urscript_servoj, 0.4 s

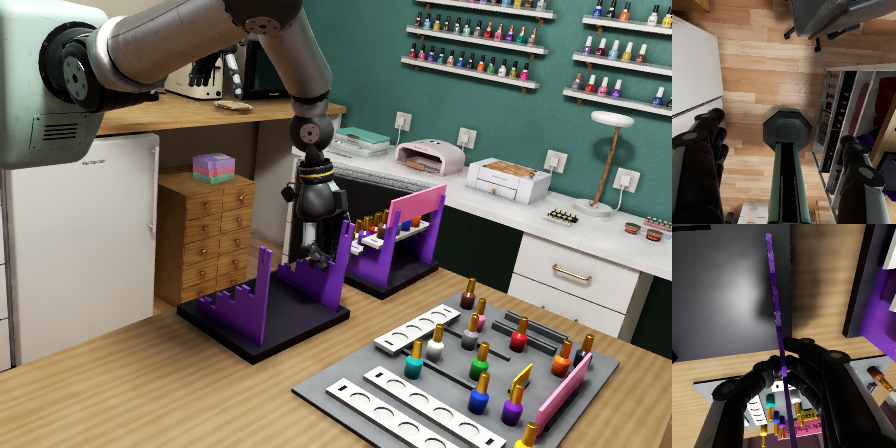R joints 9 118 -25 132 -65 -4 129, 332 -523 966, 9 -25 -96, 99 -2 10, 0, tips 0 -10 145, 23 6 146, 0 6 146, -23 7 146. L joints 135 7 -128 78 -71 49 -116, 585 79 1158, 0 0 -100, 0 -100 0, 126, tips 0 76 145, 23 -74 147, 0 -74 147, -23 -74 147. Torso joints 732. Base. Camera -468 -1092 1397, 77 54 -34, 61 -78 14
servoj([0.1529, 2.0577, -0.4448, 2.3100, -1.1265, -0.0774, 2.2446]) # right
rq_move(255) # right
set_thumb([0.000, -0.010, 0.145]) # right
set_index([0.023, 0.006, 0.146]) # right
set_middle([0.000, 0.006, 0.146]) # right
set_ring([-0.023, 0.007, 0.146]) # right
servoj([2.3503, 0.1223, -2.2273, 1.3537, -1.2456, 0.8628, -2.0304]) # left
rq_move(0) # left
set_thumb([0.000, 0.076, 0.145]) # left
set_index([0.023, -0.074, 0.147]) # left
set_middle([0.000, -0.074, 0.147]) # left
set_ring([-0.023, -0.074, 0.147]) # left
set_torso([0.732])
set_base([0.000, 0.000, 0.0000])

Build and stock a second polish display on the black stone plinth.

servoj([0.1276, 2.0456, -0.4329, 2.3101, -1.1348, -0.1073, 2.2535]) # right
set_thumb([0.000, 0.019, 0.127]) # right
set_index([0.023, -0.011, 0.137]) # right
set_middle([0.000, -0.014, 0.135]) # right
set_ring([-0.023, -0.008, 0.138]) # right
servoj([2.3499, 0.1219, -2.2278, 1.3529, -1.2455, 0.8631, -2.0309]) # left
set_base([0.000, 0.000, -0.0001])
